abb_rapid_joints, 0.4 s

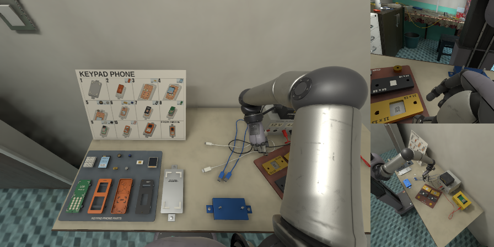R joints 124 15 3 84 -29 -91 -137, 390 -305 86, -23 -57 -79, -93 37 0, 16, tips 13 20 105, 13 59 105, 5 37 62, -8 34 55. Torso joints 742. Base. Camera 126 -1 587, 61 0 -79, 0 -100 0
MoveAbsJ [123.8,14.9,3.3,83.5,-28.8,-90.8,-137.4], vmax, fine, tool0;
g_MoveTo 15.7;
Set_thumb [12.8,19.6,104.5];
Set_index [12.8,59.2,105.3];
Set_middle [5.4,36.5,62.3];
Set_ring [-8.3,33.5,55.5];
Set_torso [741.6];
Set_base [0.0,0.0,0.0];

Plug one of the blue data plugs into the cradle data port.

MoveAbsJ [121.5,17.8,3.5,79.1,-15.7,-93.8,-125.3], vmax, fine, tool0;
g_MoveTo 15.8;
Set_thumb [12.7,19.5,104.8];
Set_index [12.7,59.3,105.1];
Set_middle [5.4,36.7,62.0];
Set_ring [-8.3,33.7,55.0];
